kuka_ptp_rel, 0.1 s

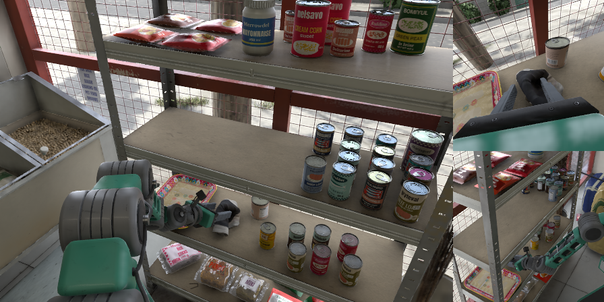R joints -58 67 28 56 39 -16 -140, 585 451 449, 84 20 -51, 23 -97 0, 61. Torso joints 273. Camera 59 -277 1288, 51 67 -55, 79 -61 -1

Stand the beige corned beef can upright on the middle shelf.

PTP_REL {A1 -0.29, A2 -1.83, A3 0.73, A4 1.43, A5 1.87, A6 -1.23, A7 1.16}
GRIP(87.8)
